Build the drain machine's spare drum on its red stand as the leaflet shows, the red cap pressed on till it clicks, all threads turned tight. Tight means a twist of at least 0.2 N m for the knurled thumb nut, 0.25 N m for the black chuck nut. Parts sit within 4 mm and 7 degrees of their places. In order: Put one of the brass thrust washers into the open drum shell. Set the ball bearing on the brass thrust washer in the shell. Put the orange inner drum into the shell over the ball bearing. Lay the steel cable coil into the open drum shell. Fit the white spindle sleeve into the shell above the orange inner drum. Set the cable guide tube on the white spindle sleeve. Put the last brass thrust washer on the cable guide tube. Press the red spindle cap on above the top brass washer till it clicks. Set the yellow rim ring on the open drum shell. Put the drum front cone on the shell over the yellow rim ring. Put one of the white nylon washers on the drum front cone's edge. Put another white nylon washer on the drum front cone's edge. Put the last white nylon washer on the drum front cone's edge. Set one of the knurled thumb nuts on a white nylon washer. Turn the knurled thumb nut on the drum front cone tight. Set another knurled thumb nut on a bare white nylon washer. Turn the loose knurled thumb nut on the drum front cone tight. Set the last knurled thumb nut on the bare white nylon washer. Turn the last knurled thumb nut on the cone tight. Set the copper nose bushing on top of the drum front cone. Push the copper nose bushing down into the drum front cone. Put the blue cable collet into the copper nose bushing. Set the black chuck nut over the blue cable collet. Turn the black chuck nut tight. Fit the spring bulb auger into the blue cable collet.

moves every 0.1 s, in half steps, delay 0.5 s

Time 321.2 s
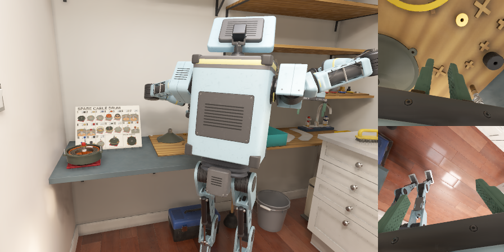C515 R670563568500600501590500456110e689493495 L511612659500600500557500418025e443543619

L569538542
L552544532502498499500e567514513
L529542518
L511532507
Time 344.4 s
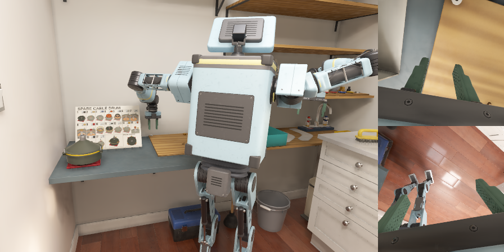C515 R670563568500600501590500456110e689493495 L437617669500600500594500533042e427528601

hold
L499502498
hold
L498500501500500500490
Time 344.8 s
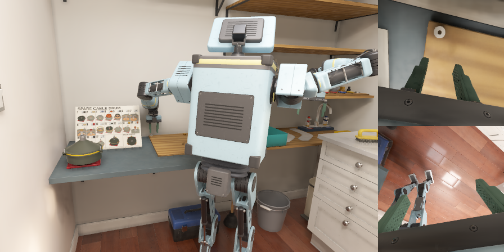C515 R670563568500600501590500456110e689493495 L436628682500600500596500529042e436542611

L497500505504500501500
L495502510511500503500
L491504513516500505500
L491504513521500506500
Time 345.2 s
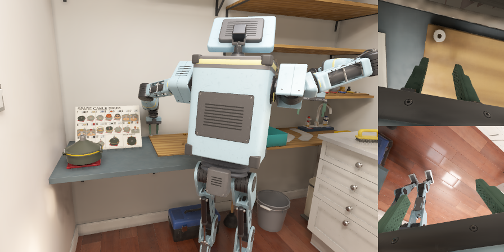C515 R670563568500600501590500456110e689493495 L436630682500600500596500529042e436543612

L491504513521500506500
L491504513521500506500
L492504515521500506500
L492504515520500504500
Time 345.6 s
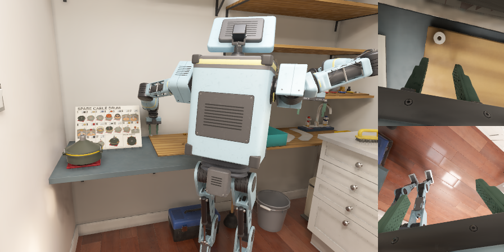C515 R670563568500600501590500456110e689493495 L435630683499600504596500529042e436542611

L487508521518500505500
L484514524512500505500
L489520518
L491518511502500501500
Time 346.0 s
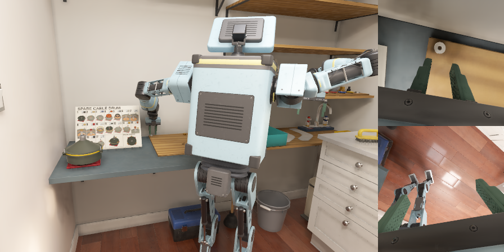C515 R670563568500600501590500456110e689493495 L433631686494598519596500529032e433540608

hold
L498502501
L500500500500500500483
hold
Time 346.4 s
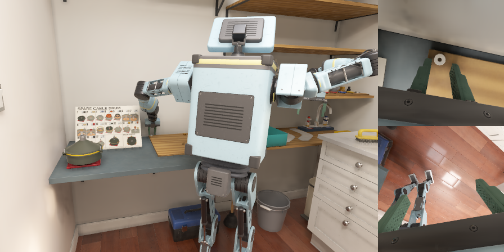C515 R670563568500600501590500456110e689493495 L431633690490595531596500529032e433541608

hold
L500504500
hold
hold
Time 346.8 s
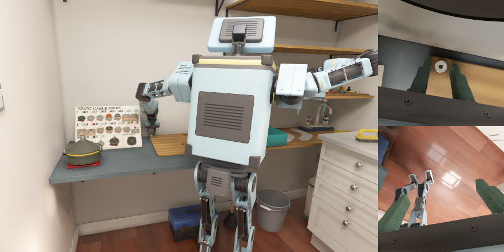C515 R670563568500600501590500456110e689493495 L430635692490594532596500529032e434543608

L501504502500500500517
hold
L504496493
L511486482
L520486469
L526494461
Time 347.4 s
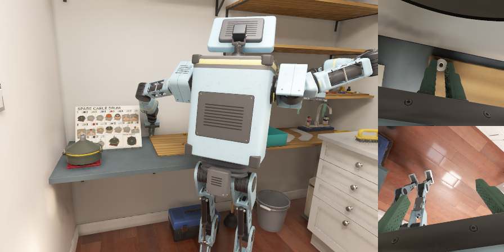C515 R670563568500600501590500456110e689493495 L430635692490594532596500529015e434543608

L522498464
L516500476499500498500
L507500489
hold
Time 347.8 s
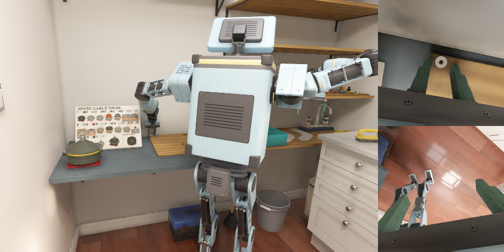C515 R670563568500600501590500456110e689493495 L431634690490594532596500529032e432541607

L501496502496500499500
L499492502491500499500
L501494502484500496500
L500496500479500494500
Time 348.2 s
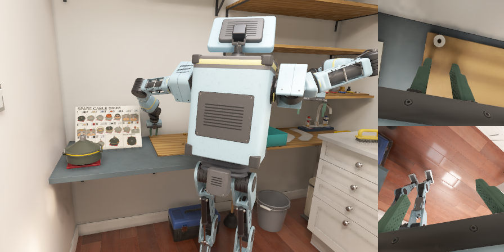C515 R670563568500600501590500456110e689493495 L435633683490594532596500529032e429536604

L501496498477500492500
L501496498477500492500
L501496498477500494500
L501496498479500494500
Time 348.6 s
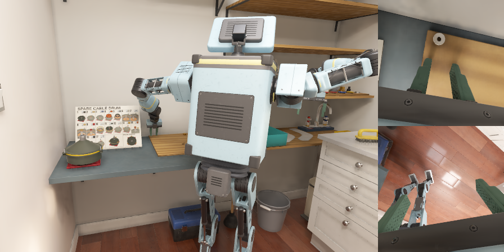C515 R670563568500600501590500456110e689493495 L435632683491595529596500529032e429536604

L500496500484500495500
L500498500489500497500
hold
hold
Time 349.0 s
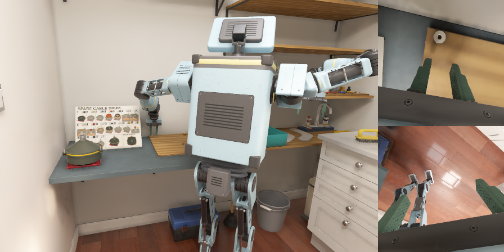C515 R670563568500600501590500456110e689493495 L436631683496599513596500529032e433540608

L498500501500500500500
hold
L500500500
L500498500
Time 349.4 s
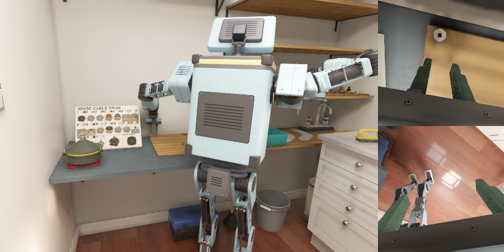C515 R670563568500600501590500456110e689493495 L436630682500600501596500529032e437544612

L499490498500502500500
L500486500
L498494501500502500500
L500504500e504496505
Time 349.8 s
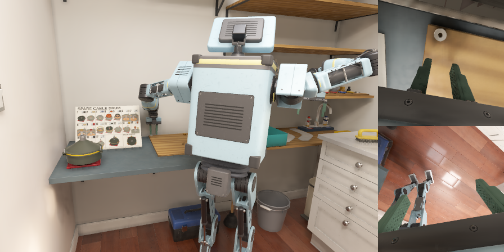C515 R670563568500600501590500456110e689493495 L436630682500600500596500529032e437544612

L500506500
hold
hold
hold
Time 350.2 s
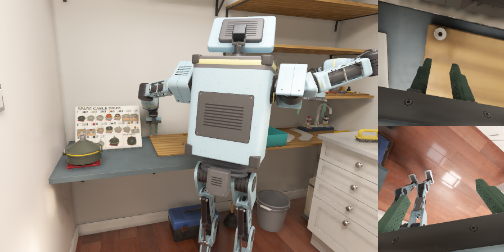C515 R670563568500600501590500456110e689493495 L436628682500600500596500528032e436543611

L497502503504500501500
L496504507509500503500
L493504511514500504500
L493502512518502505500
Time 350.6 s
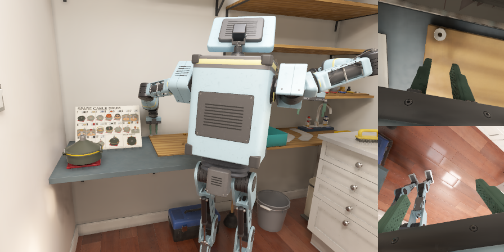C515 R670563568500600500590500456110e689493495 L436629682500600500596500528032e437542612

L493502512520500504500
L493504512520500504500
L493502512521500506500
L493504512519500507500
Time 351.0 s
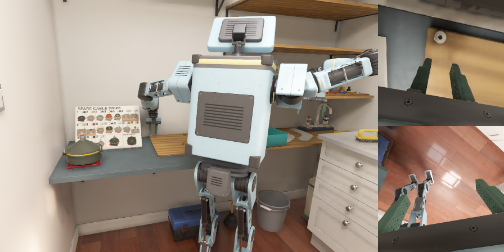C515 R670563568500600501590500456110e689493495 L435630683498600505596500528032e436542611

L493504512518500505500
L492504515518500505500
L489510518516500504500
L486514523511500503500
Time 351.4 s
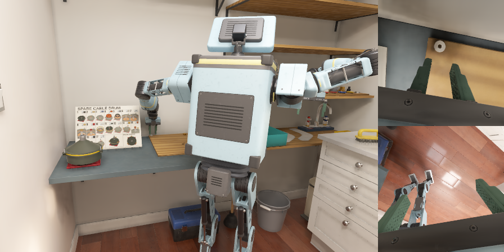C515 R670563568500600501590500456110e689493495 L433630686495598519596500527032e433540608

L489518518
L493516511
L497510503
hold
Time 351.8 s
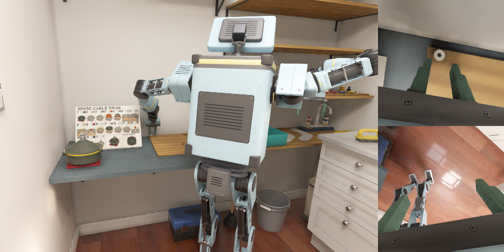C515 R670563568500600501590500456110e689493495 L432631689491594532596500528032e431538606

L500500500
L500500500500500500483
hold
hold
